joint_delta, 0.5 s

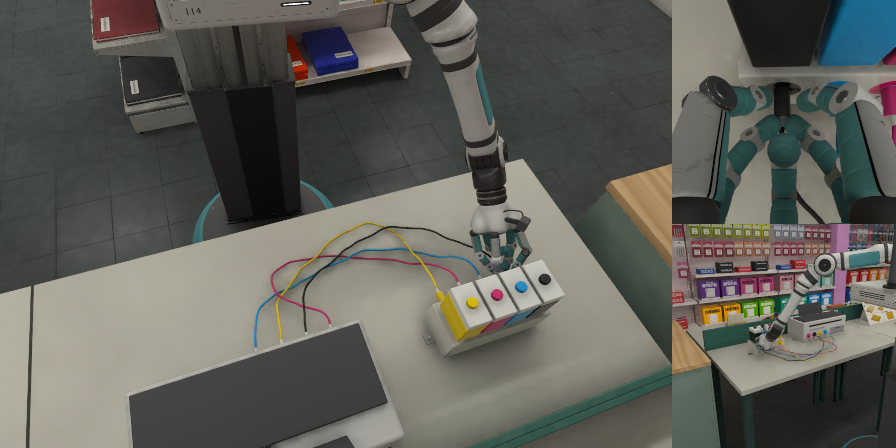R joints -55 88 61 82 -34 101, 586 511 59, 73 8 -67, -48 -65 -60, 22, tips 0 -28 147, 26 -5 147, 5 7 146, 12 -17 93, -10 -3 146. Torso joints 940. Camera 920 46 897, -51 13 -85, 19 98 4

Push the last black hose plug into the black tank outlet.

R498499503499499502505t500499500i501496500m504505501r500500500l494498501
